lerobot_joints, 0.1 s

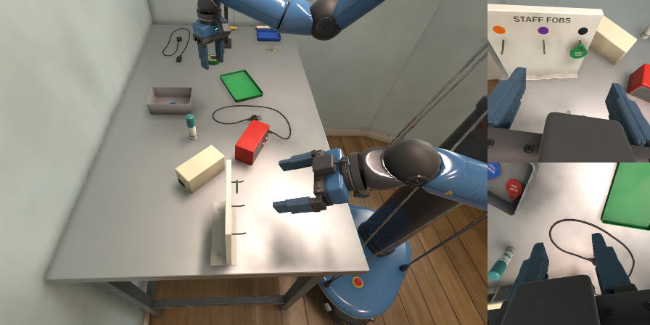R joints 34 34 72 0 -106 30, 534 -525 179, 0 0 -100, -90 -43 0, 52. L joints -27 -7 112 4 -50 -4, 512 -15 184, 71 -41 -57, -50 -86 0, 94. Torso joints 817. Base. Camera 696 220 615, -23 -58 -79, -95 32 4
{"right_j1.pos": 34.2, "right_j2.pos": 34.1, "right_j3.pos": 71.6, "right_j4.pos": 0.0, "right_j5.pos": -105.9, "right_j6.pos": 30.2, "right_grip.pos": 56, "left_j1.pos": -26.6, "left_j2.pos": -7.2, "left_j3.pos": 112.1, "left_j4.pos": 4.0, "left_j5.pos": -50.0, "left_j6.pos": -4.4, "left_grip.pos": 100, "t1.pos": 816.8, "forward.pos": 0.0, "left.pos": 0.0, "turn_left.pos": 0.0}

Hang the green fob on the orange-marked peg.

{"right_j1.pos": 34.2, "right_j2.pos": 34.2, "right_j3.pos": 71.5, "right_j4.pos": 0.0, "right_j5.pos": -105.9, "right_j6.pos": 30.2, "right_grip.pos": 56, "left_j1.pos": -26.5, "left_j2.pos": -7.2, "left_j3.pos": 112.0, "left_j4.pos": 4.0, "left_j5.pos": -50.0, "left_j6.pos": -4.5, "left_grip.pos": 100, "t1.pos": 816.8, "forward.pos": 3.2, "left.pos": -46.1, "turn_left.pos": 4.5}
